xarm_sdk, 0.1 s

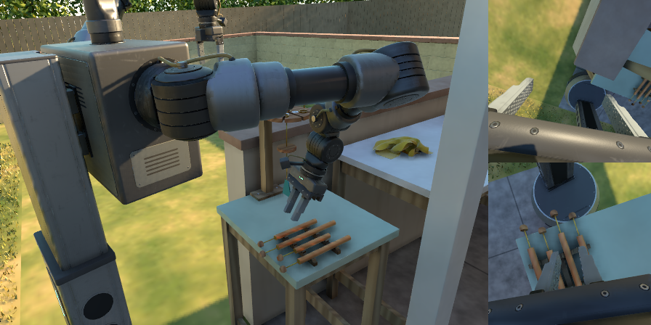R 399 -180 114, -37 20 -91, 28 95 10, 29. L 530 345 470, 0 0 -100, 0 -100 0, 110. Base. Camera -205 -739 631, 57 72 -40, 77 -64 -5
right.set_servo_cartesian([398.5, -179.6, 113.5, 173.6, -24.1, 166.4])
right.set_gripper_position(227)
left.set_servo_cartesian([530.1, 345.2, 470.2, 180.0, 0.0, 0.0])
left.set_gripper_position(850)
base.move(0.0, 0.0, 0.0)

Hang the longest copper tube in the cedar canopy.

right.set_servo_cartesian([390.3, -181.2, 86.7, 177.6, -17.6, 169.6])
left.set_servo_cartesian([530.3, 345.7, 470.4, 180.0, 0.0, 0.0])
base.move(0.1, 0.0, 0.0)
